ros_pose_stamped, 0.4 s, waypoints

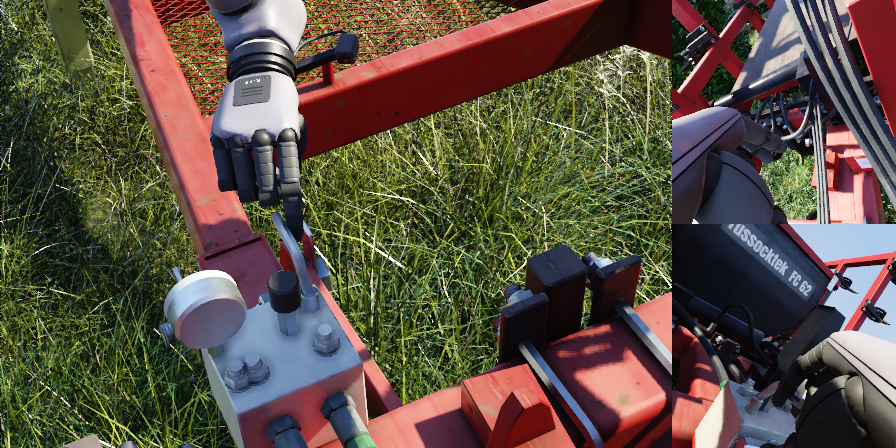R 424 -330 1028, 59 -18 -79, 70 -36 61, 19, tips 15 22 124, 22 69 125, 5 44 74, -11 40 66, -27 38 60. L 592 425 1350, 0 0 -100, -86 -51 0, 96, tips 15 12 123, 26 -105 124, 5 -106 125, -16 -106 122, -40 -102 103. Camera 1100 -536 1732, -66 24 -71, 41 91 -7
right_pose: {position: {x: 0.4236, y: -0.3297, z: 1.0283}, orientation: {x: 0.797, y: 0.508, z: 0.211, w: 0.250}}
right_gripper: {position: 0.0195}
right_thumb: {thumb_x: 0.0151, thumb_y: 0.0220, thumb_z: 0.1243}
right_index: {index_x: 0.0225, index_y: 0.0694, index_z: 0.1254}
right_middle: {middle_x: 0.0050, middle_y: 0.0435, middle_z: 0.0743}
right_ring: {ring_x: -0.0113, ring_y: 0.0402, ring_z: 0.0661}
right_little: {little_x: -0.0271, little_y: 0.0377, little_z: 0.0595}
left_pose: {position: {x: 0.5919, y: 0.4250, z: 1.3500}, orientation: {x: -0.868, y: 0.496, z: -0.001, w: 0.000}}
left_gripper: {position: 0.0960}
left_thumb: {thumb_x: 0.0150, thumb_y: 0.0119, thumb_z: 0.1231}
left_index: {index_x: 0.0259, index_y: -0.1054, index_z: 0.1244}
left_middle: {middle_x: 0.0050, middle_y: -0.1062, middle_z: 0.1253}
left_ring: {ring_x: -0.0161, ring_y: -0.1063, ring_z: 0.1217}
left_little: {little_x: -0.0397, little_y: -0.1020, little_z: 0.1032}

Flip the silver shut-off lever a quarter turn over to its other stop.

right_pose: {position: {x: 0.3828, y: -0.2937, z: 1.0417}, orientation: {x: 0.819, y: 0.467, z: 0.203, w: 0.265}}
right_gripper: {position: 0.0393}
right_thumb: {thumb_x: 0.0151, thumb_y: 0.0085, thumb_z: 0.1243}
right_index: {index_x: 0.0235, index_y: 0.0844, index_z: 0.1254}
right_middle: {middle_x: 0.0050, middle_y: 0.0437, middle_z: 0.0748}
right_ring: {ring_x: -0.0113, ring_y: 0.0401, ring_z: 0.0654}
right_little: {little_x: -0.0270, little_y: 0.0377, little_z: 0.0589}
left_pose: {position: {x: 0.5921, y: 0.4248, z: 1.3501}, orientation: {x: -0.868, y: 0.496, z: -0.002, w: 0.000}}
